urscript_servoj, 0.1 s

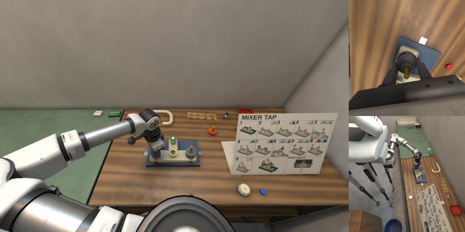R joints -93 100 99 132 88 76 7, 555 169 883, 0 -1 -100, 70 71 0, 46. Torso joints 652. Base. Head 11 45. Camera 250 16 1447, 70 14 -70, 20 -98 0
servoj([-1.6243, 1.7456, 1.7308, 2.3002, 1.5418, 1.3290, 0.1218])
rq_move(149)
set_torso([0.652])
set_base([0.000, 0.000, 0.0000])
set_head([0.1971, 0.7786])

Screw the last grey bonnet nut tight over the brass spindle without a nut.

servoj([-1.6260, 1.7483, 1.7317, 2.3025, 1.5454, 1.3337, 0.6178])
rq_move(171)
set_base([0.000, 0.000, 0.0001])
set_head([0.1996, 0.7782])
